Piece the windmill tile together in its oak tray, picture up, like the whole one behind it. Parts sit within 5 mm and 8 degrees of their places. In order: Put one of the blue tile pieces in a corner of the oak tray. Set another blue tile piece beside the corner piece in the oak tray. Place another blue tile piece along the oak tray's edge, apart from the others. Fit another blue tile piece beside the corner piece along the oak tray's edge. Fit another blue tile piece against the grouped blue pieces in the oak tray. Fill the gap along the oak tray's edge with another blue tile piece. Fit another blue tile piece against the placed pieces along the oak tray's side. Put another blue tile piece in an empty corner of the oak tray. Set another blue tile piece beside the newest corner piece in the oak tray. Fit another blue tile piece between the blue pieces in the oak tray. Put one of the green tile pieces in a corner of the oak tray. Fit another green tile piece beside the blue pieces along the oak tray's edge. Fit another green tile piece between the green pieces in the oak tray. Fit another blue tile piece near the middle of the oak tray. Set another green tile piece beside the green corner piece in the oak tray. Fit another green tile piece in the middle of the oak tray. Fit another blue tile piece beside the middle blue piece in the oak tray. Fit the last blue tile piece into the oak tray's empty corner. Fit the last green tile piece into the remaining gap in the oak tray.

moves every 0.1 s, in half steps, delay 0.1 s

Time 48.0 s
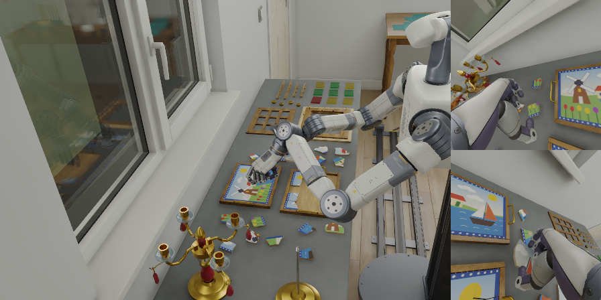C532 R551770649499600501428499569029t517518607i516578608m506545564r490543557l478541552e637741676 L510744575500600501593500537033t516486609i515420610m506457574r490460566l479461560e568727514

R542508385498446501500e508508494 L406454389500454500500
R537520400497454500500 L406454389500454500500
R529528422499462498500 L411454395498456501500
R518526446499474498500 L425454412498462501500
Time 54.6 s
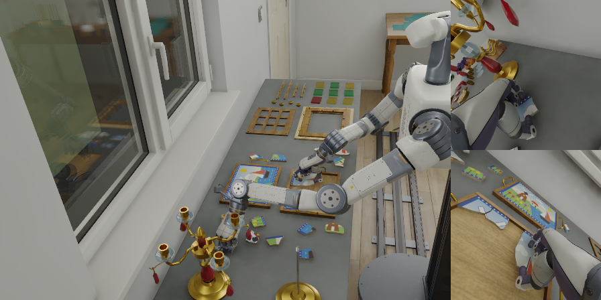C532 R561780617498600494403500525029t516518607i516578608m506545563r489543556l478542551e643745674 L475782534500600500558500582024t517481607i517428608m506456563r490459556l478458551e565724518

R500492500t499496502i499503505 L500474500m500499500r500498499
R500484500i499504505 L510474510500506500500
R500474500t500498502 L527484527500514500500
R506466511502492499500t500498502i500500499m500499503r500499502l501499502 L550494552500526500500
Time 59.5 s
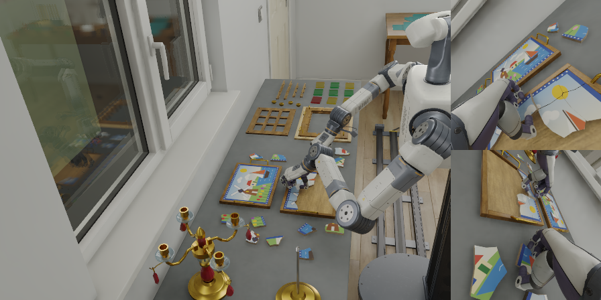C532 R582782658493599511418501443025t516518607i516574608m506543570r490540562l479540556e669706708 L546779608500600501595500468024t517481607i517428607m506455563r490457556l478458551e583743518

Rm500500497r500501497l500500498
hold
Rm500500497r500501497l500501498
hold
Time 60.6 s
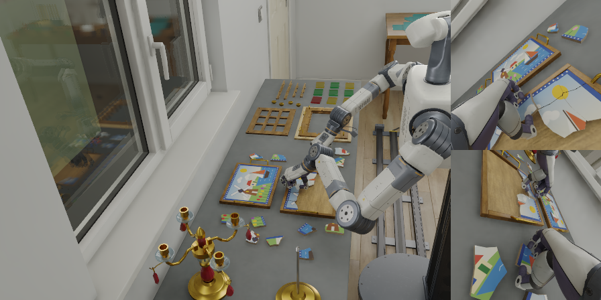C532 R582782658493599511418501443026t516519607i516575608m506544563r490542556l478542551e669706708 L546779608500600501595501468024t517480607i517427608m506455563r490457556l478458551e583743517

L499504496494500499500
L499504498487500503500
L500504503479500507500
L501504504477500506500
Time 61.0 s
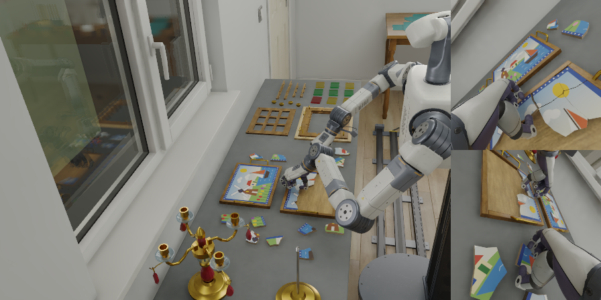C532 R582782658493599511418501443026t517519607i516575608m506544563r490542556l478542551e669706708 L545780607498600495595500468024t517480607i516427608m506455563r490457556l478458551e582743519

L501504504481500505500
hold
L500504503
hold
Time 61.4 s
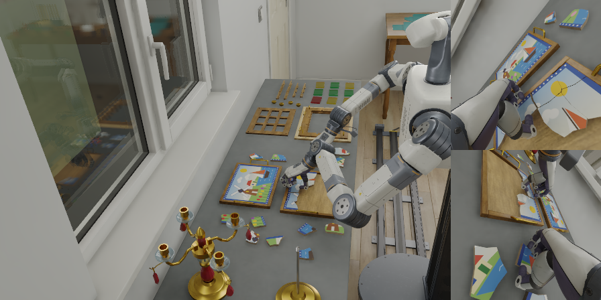C532 R582782658493599511418501443026t517519607i516575608m506544563r490542556l478542551e669706708 L545780607495599485595500468024t517480607i516427608m506455563r490457556l478458551e581742524

hold
L498500501500500500500
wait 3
L500500500
hold
hold
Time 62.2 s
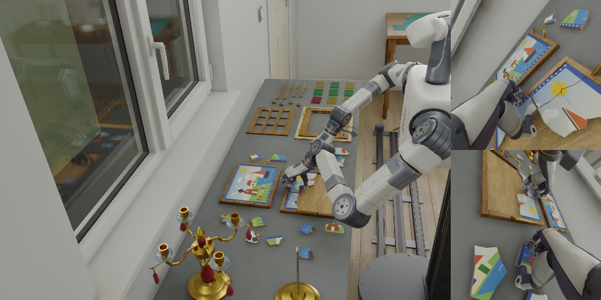C532 R582782658493599511418501443026t517519607i516575608m506544563r490542556l478542551e669706708 L545780607494599485595500468024t517480607i516427608m506455563r490457556l478458551e581742524

Lt499489496i502512495
Lt499492498i501509497
R500496500 L500502503t500498499i500503499
R500490500 L500504503499500498500t500501500i500499500
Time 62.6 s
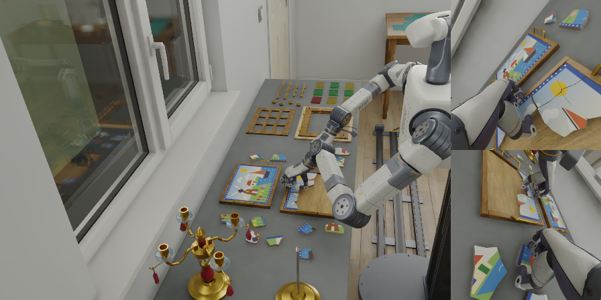C532 R582782658493599511418501443026t517519607i516575608m506544563r490542556l478542551e669706708 L545780607494599485595500468024t517480607i516427608m506455563r490457556l478458551e581742524

R498478501 L500498503t499503500i500496500
R499468498498496501500 L501492502t498505500i499495500
R497462490498480501500 L500482500t499503500i499495500m500500501r500501501l500500501
R498462478500460500500 L501474494500502500500t501501500m500501505r500502504l500502504
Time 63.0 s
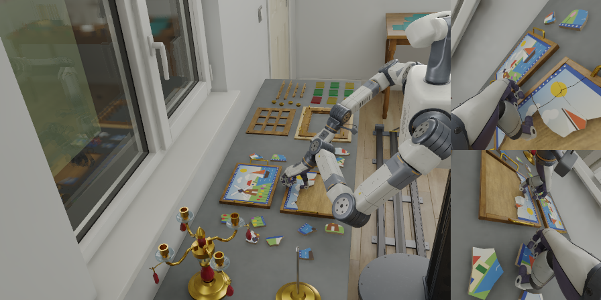C532 R582778658493599511418500443025t517519607i516575608m506544563r490542556l478542551e670704709 L546779607495599484595500468028t516483607i516424608m506455563r490457556l478458551e581742524

R497468468500440500500 L498476473500508500500t501500500m500502507l500501503
R497476461500424500500 L499484449500514500500i500500499m500502508r500501506l501502505
R493486457500414500500 L500488415500522500500m500500506l501500503
R493494454500410500500 L501486385500532500500i500501500m500500504r500500502l500500503e499476358
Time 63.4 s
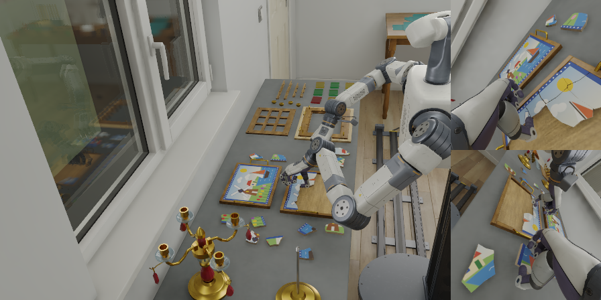C532 R581771652489599507446500416025t517519607i516575608m506544563r490542556l478542551e665702710 L545775602494599485593500463030t516484607i516422608m506457570r490459560l478460555e580741518

R495500453500408500500e424534480 L501492372502536499500r500500502l500500502e507460339
R495500453500408500500e413532473 L501496369500536497500m500500501r500500502e520446339
R494500455499408498500 L502500371499536498500e532432344
R493500457499408498500 L502500371500536500500r500500502l501500501e540418350
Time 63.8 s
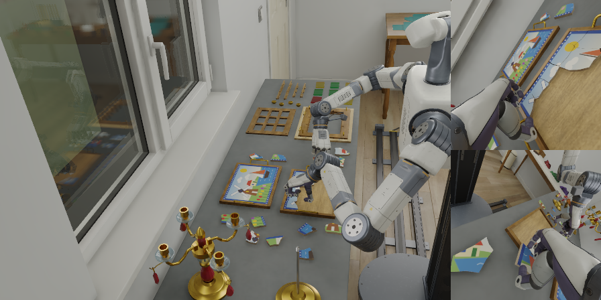C532 R580771642487599499509500400025t517519607i516575608m506544563r490542556l478542551e649709706 L546773577491599487581500442029t516484607i516423608m506457574r490459564l478460558e582733487

R493500454500408500500 L503502384500532500500
R493500454500410500500 L501504401500526500500r500501501
R494500461502420499500e414502452 L498518429500520500500l500501501
R495502468502434499500e426492457 L499536454499514498500
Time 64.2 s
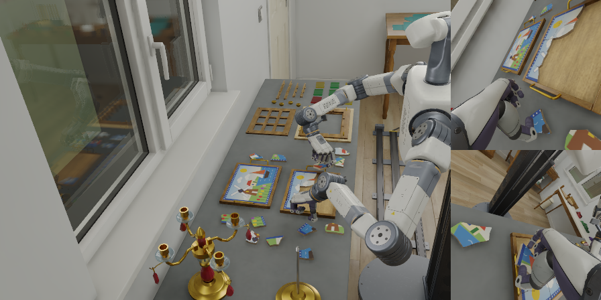C532 R578770632490599490569500427025t517519607i516575608m506544563r490542556l478542551e630714696 L546773553488599489566500425029t516484607i516423608m506457574r490459566l479460559e590717460

R495502478500452500500e446494466 L499538477
R497504484500468500500 L501528492
R499510493500484500500 L502516499
R500514497500494500500 L501508502
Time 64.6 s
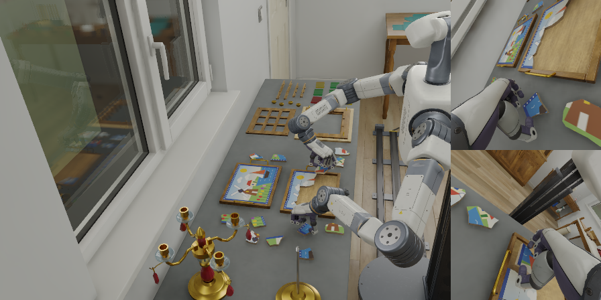C532 R578771626495599488591499458025t517519607i516575608m506544563r490542556l478542551e618713689 L546780547487599489561499421029t516484607i516423608m506457574r490460566l478461560e594714456

R500514500
R500508500
hold
hold
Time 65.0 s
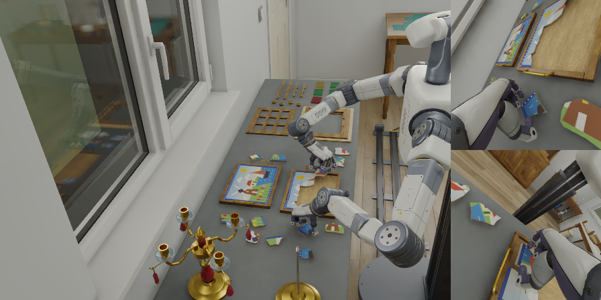C532 R578773626495599488592499460025t517519607i516575608m506544563r490542556l478542551e617715688 L546781547488599489561499421029t516484607i516423608m506457574r490460566l478461560e594714456

R500508500 L499500498503500500500
R501516502498500501500
R503520500497500503500 L499504498501500502500
R500516500 L500506500
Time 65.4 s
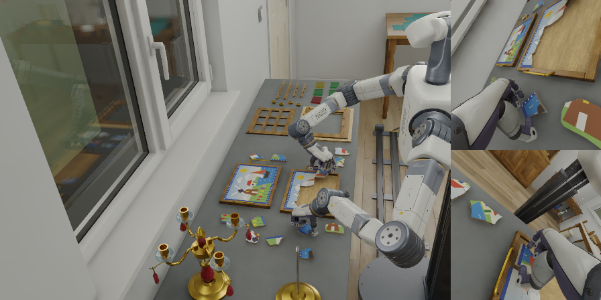C532 R578776626495599487592500461025t517519607i516575608m506544563r490542556l478542551e617715688 L546781547487599490561500421029t516484607i516423608m506457574r490460566l478461560e594714456

R500508500 L500506500
R500504500 L500506500
hold
hold
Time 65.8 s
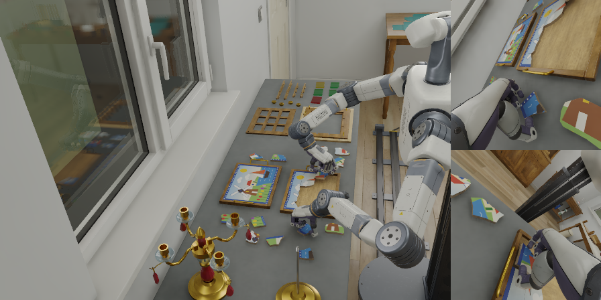C532 R578777626494599486592500460025t517519607i516575608m506544563r490542556l478542551e618716688 L546782547487599490561500421029t516484607i516423608m506457574r490460566l478461560e594715456

hold
R498500501498500501500 L502500499t500495500i501505500
L502500496
R500504503 Li500505500
R500506503 L502500499t500497500i500505500
R500508500 Li501505500
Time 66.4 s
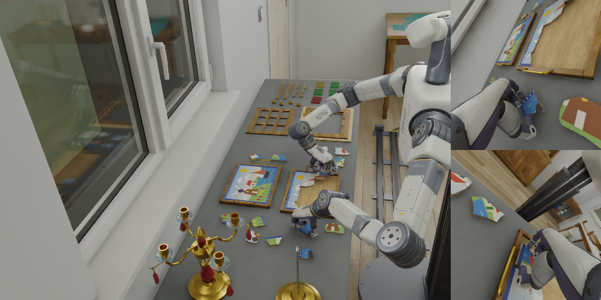C532 R578778626494599486592500460025t517519607i516575608m506544563r490542556l478542551e619716688 L546782546487599490561500421023t516480607i517427608m506457574r490460566l478461560e595714456

R500506500 Lt501498500i501505500
R498508501 Lt500502499i500501499
R497508503 Lt500498498i500505498m500500499r500500499l500499499
R497506503 Lt500493497i501508496m500500497r500500497l501500497
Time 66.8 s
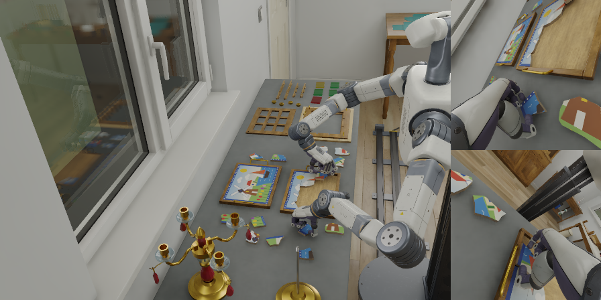C532 R577779627494599486592500460025t517519607i516575608m506544563r490542556l478542551e619717687 L546782546487599490561500421020t517479607i517431608m506457574r490460566l478461560e595714456

R497502503 Lt501489497i502510496l501499497
Lt500490497m500500497r500500497
Lt500489496i502513495m500500497r500500497l501500497
Lm500500497l500500498
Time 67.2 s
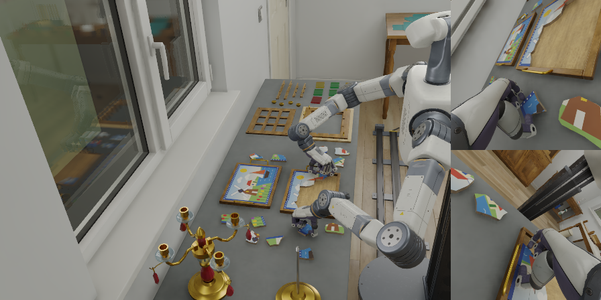C532 R577780627494599486592500460025t516519607i516575608m506544563r490542556l478542551e618717687 L546782546487599490561500421020t517478607i517431608m506456571r490460563l479460557e595714456

Lm500500497r500500497l500500498
Lm500500497r500499497l500500498
hold
Lm500500497r500499498l500499498
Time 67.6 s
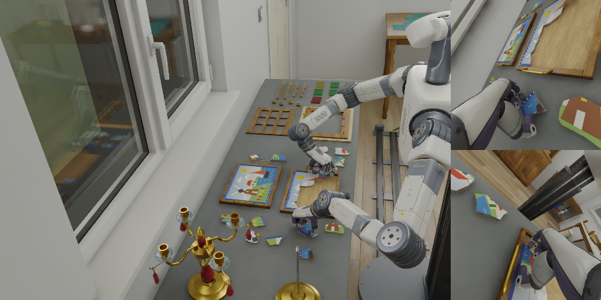C532 R577780627494599486592500460025t516519607i516575608m506544563r490542556l478542551e618717687 L546782546487599490561500421020t517478607i517431608m506456567r490460559l479460554e595714456

hold
hold
Rt500506498i501493498 L500496500m500499498r499499499l500499499
R498498501t501500500i500499500 L500490500
R500494500t499498501i500502500 L500478500
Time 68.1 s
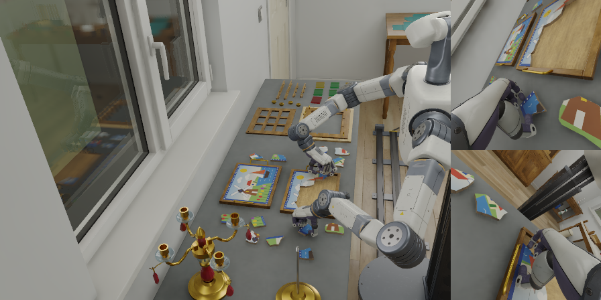C532 R577780627494599486592500460025t516519607i516575609m506544563r490542556l478542551e618717687 L546781546487599490561500421020t517478607i517431608m506456563r490459557l478459552e595714456

R500488500t499496502i499504500 L500466500r500499499
R500478500t500497501m500500502r500499501l500499501 L500452500
R500470500t500498499i500502499m500499506r500499504 L501446504500504500500
R500470500m500498507l500499504 L511464520500520500500
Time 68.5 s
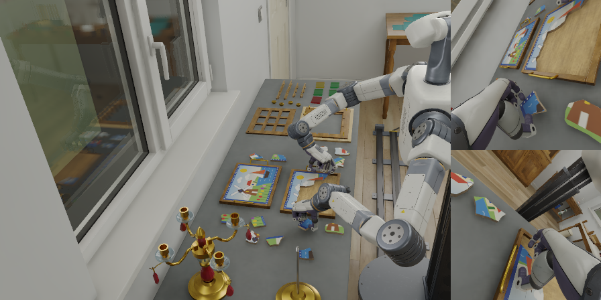C532 R577777627494599486592500460030t516516608i516579609m506544564r490542557l478541551e618716688 L546774546487599490561500421020t517478607i517430609m506455562r490458556l478459551e594711454

R498474504500504500500m500499507r500499507l501498505 L523486541500540500500
R484482521502518499500m500500505l501499506 L538500568500566497500
R469488544503540497500m500501504r500499505 L547500586499586498500
R448494572503564497500r500500502l501500503e528480531 L550500596500596500500
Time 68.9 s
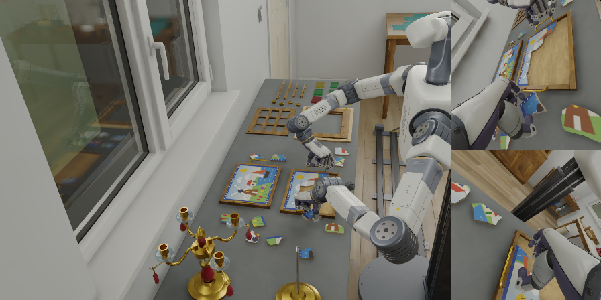C532 R575772630493599487588500452030t516516607i516579608m506543572r490540564l478539557e619714689 L552770557485599495529500404020t517478607i517430609m506455562r490458556l478459551e590710457

R433494594505584496500r500500501l500500502 L553500599500600500500
R423492605503594495500 L553500599502600499500
R423494605503594495500 L555500598502598499500
R423494605503594495500 L555502598502598499500
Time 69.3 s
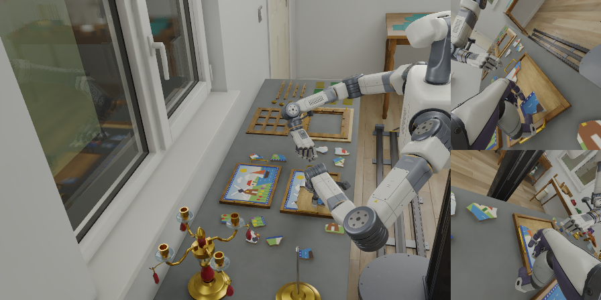C532 R560770649491599495545500411030t516516607i516579608m506544574r490540566l478539559e625711695 L563771577485599506460500408020t517478607i517430609m506455562r490458556l478459551e576713472

R423494605502594496500 L552506597500598500500
R422496606501596494500e509486511 L552510597500598500500
R420496607499596496500e501484507 L553510599500600500500
R420496607499596496500 L553508599500600500500
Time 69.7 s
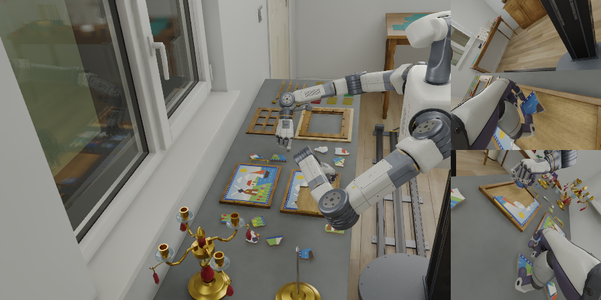C532 R544769672495600501478500402030t516516607i516579608m506544574r490540566l478539560e628709698 L574772598493599514410500457020t517478607i517430609m506455562r490458556l478459551e564718500

R422496603499592496500 L549508597500596500500
R432498590497582497500 L546508587500584500500
R443498576499570498500 L540508573501572502500e521482638
R459498554499550498500 L528508552501550502500e521482597
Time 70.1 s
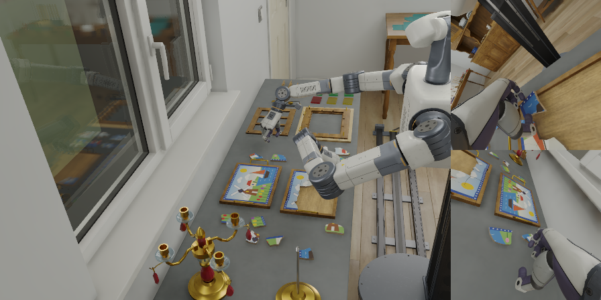C532 R530769692500600500425500434030t516516607i516579608m506544574r490540566l478539560e625707697 L585774617504599515402501521020t517478607i517430609m506455562r490458556l478459551e563718536

R471498534500532500500 L518508534500534500500
R486502514500516500500 L507508515500516500500
R494502505 L501508504
L500508500
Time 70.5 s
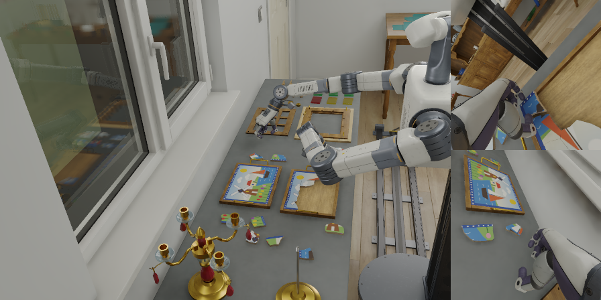C532 R525768699500600499413500451030t516516607i516579608m506544574r490540566l478539560e622706696 L588776623507599514409500541020t517478607i517430609m506455562r490458556l478459551e567715551

hold
hold
hold
L499502498
L499506498
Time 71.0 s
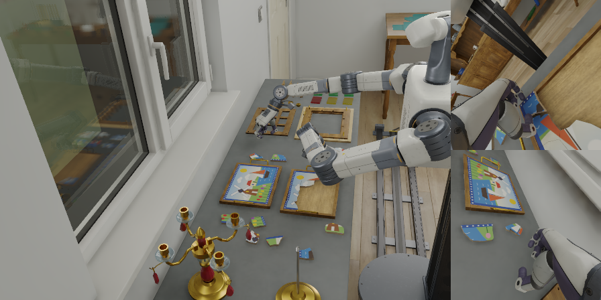C532 R525769699500600500413500451030t516516607i516579608m506544574r490540566l478539560e622706696 L588776623507599514409500541020t517478607i517430609m506455562r490458556l478459551e567716551

hold
hold
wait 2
Lt499490497i503514494r500499500
hold
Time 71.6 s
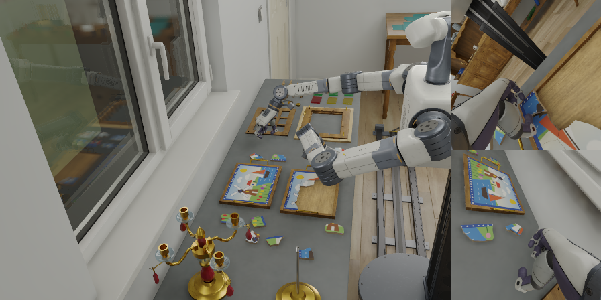C532 R525769699500600500413500451030t516516607i516579608m506544574r490540566l478539560e622706696 L588777623507599514409500541020t517478607i517430609m506455562r490458556l478459551e567716551

hold
L501500502503502500500
L501502502
L501504502
